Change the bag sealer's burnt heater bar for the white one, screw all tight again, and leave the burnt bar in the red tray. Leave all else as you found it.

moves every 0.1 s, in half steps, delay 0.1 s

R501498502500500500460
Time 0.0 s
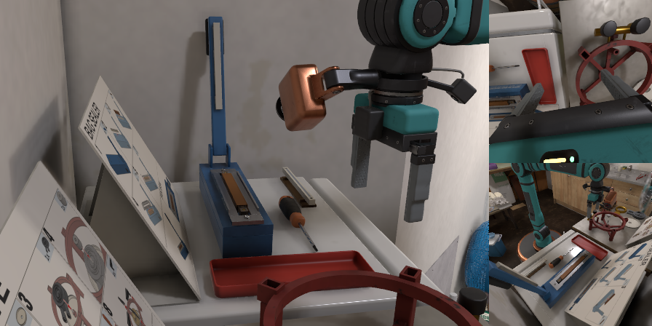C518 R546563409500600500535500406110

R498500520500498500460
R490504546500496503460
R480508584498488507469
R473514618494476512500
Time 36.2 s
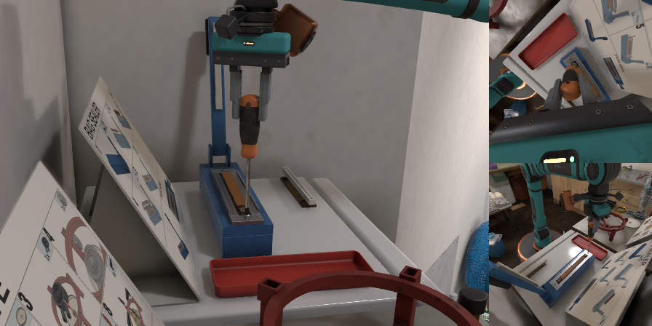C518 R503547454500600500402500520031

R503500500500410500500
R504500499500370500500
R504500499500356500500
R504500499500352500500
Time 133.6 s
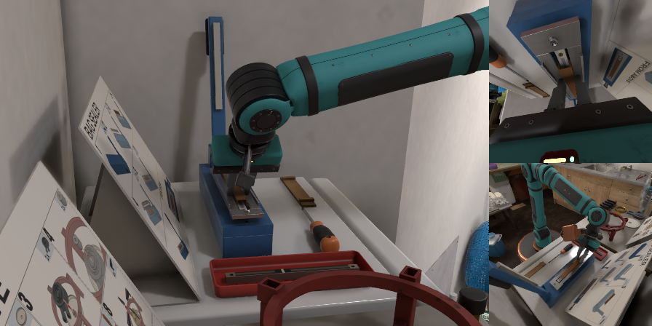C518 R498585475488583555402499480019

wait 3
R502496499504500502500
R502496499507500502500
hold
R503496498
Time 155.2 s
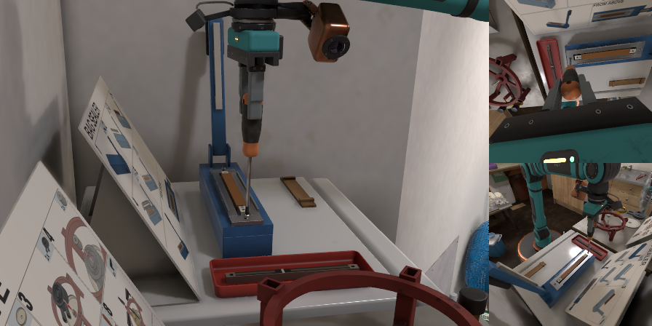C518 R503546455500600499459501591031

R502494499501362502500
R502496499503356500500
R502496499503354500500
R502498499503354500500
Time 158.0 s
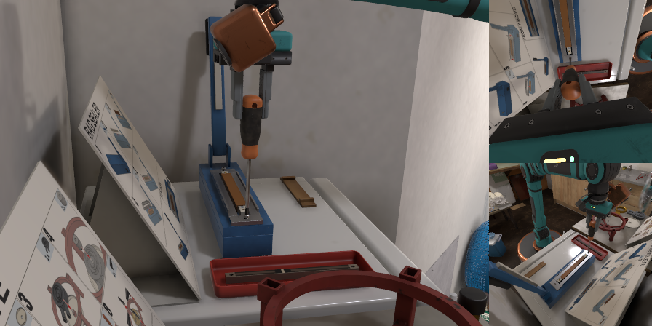C518 R503547454500600500596500527031

R502502499500630500500
R502502499500644500500
R502502499500648500500
R502502499500650500500
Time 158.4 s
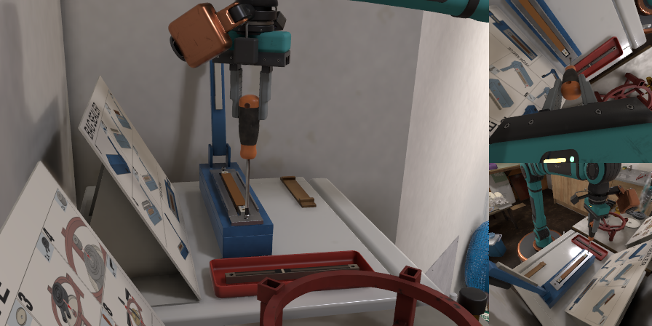C518 R503547454500600500590500456031

R502502499500650500500
R503502500500650500500
R503502500500650500500
R503502500500650500500
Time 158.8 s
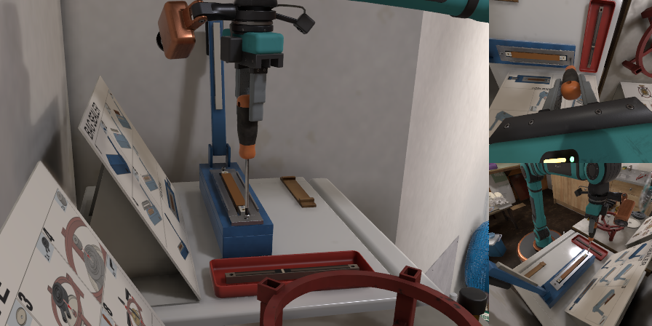C518 R502547454500600500530500404031

R503502500500650500500
R503502500500648500500
R503502500500648500500
R503502500499648498500
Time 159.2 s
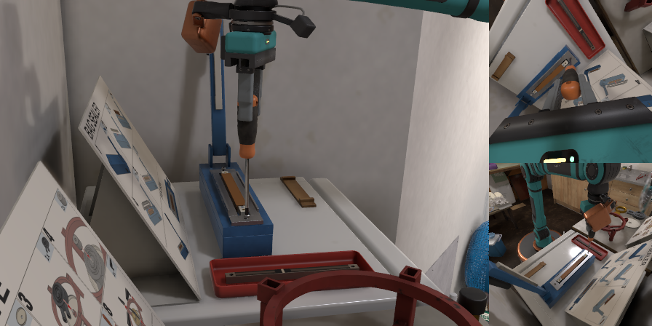C518 R503547455499600500451500413031

R502502499499650498500
R502502499499650498500
R502502499500650500500
R504502499500650500500
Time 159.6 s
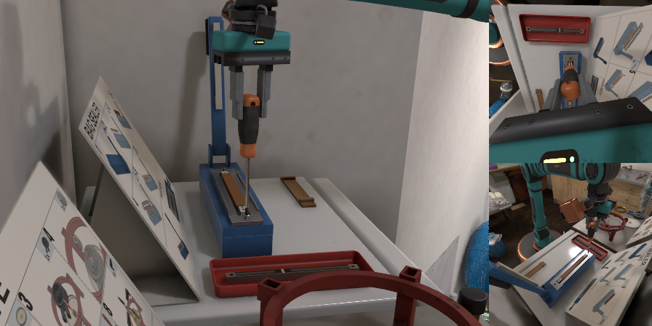C518 R503547455500600500403500476031

R504502499500650500500
R503502500500650500500
R503502500499650498500
R502502499499648498500
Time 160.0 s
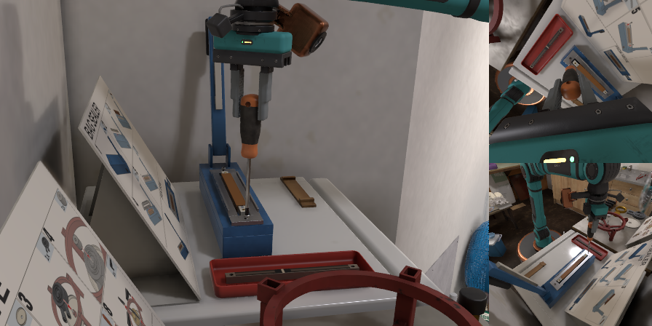C518 R503547455500600500416500555031

R503500500500644500500
R504496499500614500500
R503488500
R503488500500496500500
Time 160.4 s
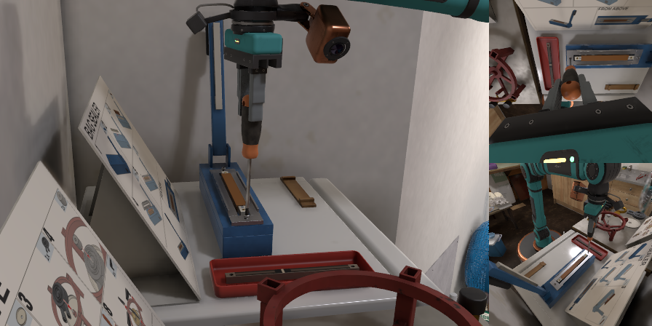C518 R503547455500600500468500595031

R503488500500430500500
R502494499500382500500
R502496499500362500500
R502496499500356500500
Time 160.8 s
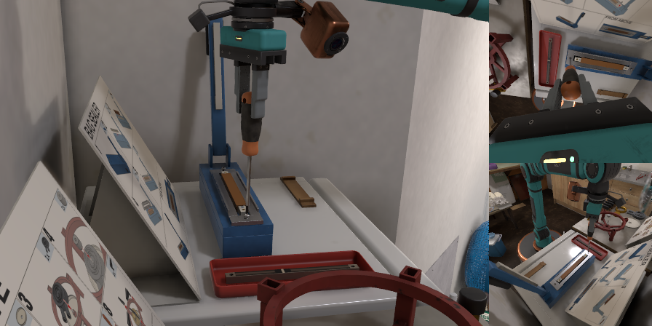C518 R503546455500600500428500569031

R502496499501354502500
R502496499501352502500
R502496499501352502500
R502496499501352502500
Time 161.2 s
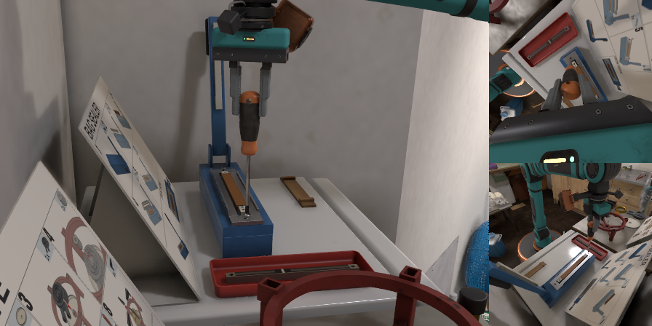C518 R502545455500600500400500495031

R502496499501354502500
R502496499500354500500
R503496498500354500500
R503498498500352500500
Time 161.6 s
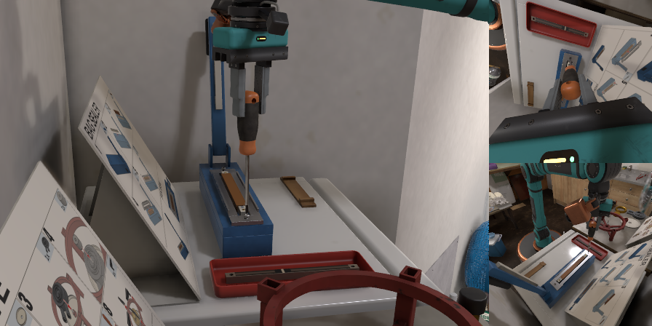C518 R502545455500600500435500424031

R503498498500352500500
R504496499501352502500
R504496499500354500500
R504496499498354501500
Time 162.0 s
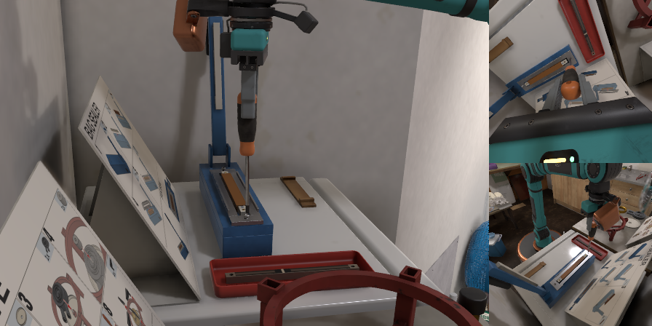C518 R502545454500600501511501401031

R503498498500354500500
R502498499500352500500
R503498498500352500500
R503496500500352500500
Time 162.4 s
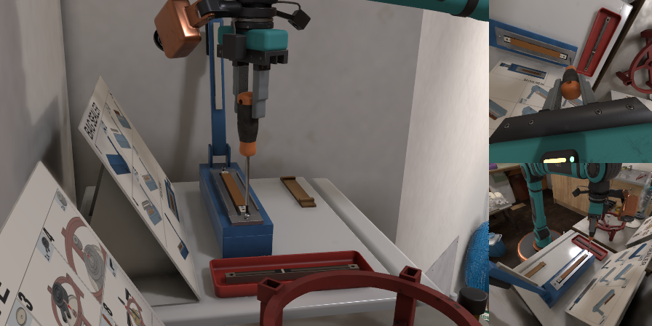C518 R502546454500600501580501440031

R504496499499354498500
R503496500499356498500
R503502500499386498500
R503510500500424500500
